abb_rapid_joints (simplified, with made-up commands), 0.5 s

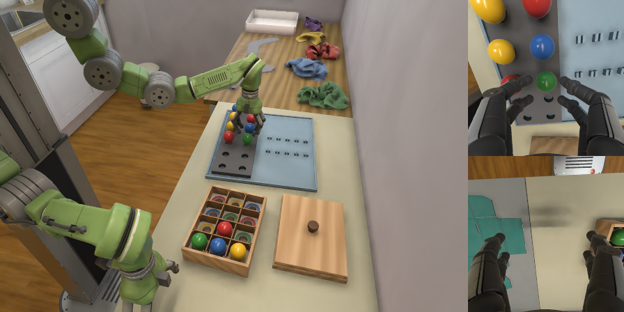R joints 14 -19 68 64 119 149 15, 459 -293 148, 0 0 -100, 0 100 0, 126, tips 18 -74 147, 18 74 147, -18 74 147, -18 -74 147. L joints 24 11 37 59 129 136 -78, 524 391 104, -1 0 -100, 100 -6 -1, 42, tips 18 29 147, 18 -29 147, -18 -29 147, -18 28 146. Torso joints 809. Base. Camera 679 -495 784, -17 72 -67, 97 23 0
T_ROB_R: MoveAbsJ [14.3,-19.4,68.1,64.5,118.9,149.2,14.6], v10, fine, tool0;
T_ROB_R: g_MoveTo 126.1;
T_ROB_R: Set_thumb [18.4,-73.8,146.7];
T_ROB_R: Set_index [18.4,73.6,146.7];
T_ROB_R: Set_middle [-18.4,73.6,146.7];
T_ROB_R: Set_ring [-18.4,-73.6,146.7];
T_ROB_L: MoveAbsJ [23.6,11.1,36.7,58.8,128.8,136.2,-78.2], v10, fine, tool0;
T_ROB_L: g_MoveTo 42.0;
T_ROB_L: Set_thumb [18.3,28.8,146.6];
T_ROB_L: Set_index [18.4,-29.2,146.9];
T_ROB_L: Set_middle [-18.4,-29.1,146.7];
T_ROB_L: Set_ring [-18.4,28.4,146.3];
Set_torso [809.0];
Set_base [0.0,0.0,0.0];

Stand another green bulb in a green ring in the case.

T_ROB_L: MoveAbsJ [23.3,10.7,37.0,59.1,128.6,136.4,-78.1], v10, fine, tool0;
T_ROB_L: g_MoveTo 41.8;
T_ROB_L: Set_thumb [18.3,28.8,146.8];
T_ROB_L: Set_index [18.4,-29.5,146.8];
T_ROB_L: Set_middle [-18.4,-29.3,146.6];
T_ROB_L: Set_ring [-18.4,28.8,146.2];
